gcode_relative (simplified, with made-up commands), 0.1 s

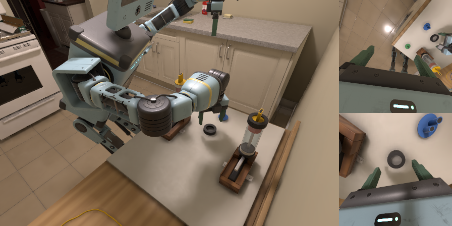R 546 -136 84, -1 0 -100, 92 40 -1, 86. L 516 189 379, 0 0 -100, 0 -100 0, 110. Base. Camera 516 -781 657, -18 74 -64, 98 21 -4

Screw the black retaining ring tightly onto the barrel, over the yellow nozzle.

T1 G91 G1 X0.0 Y0.3 Z-1.0
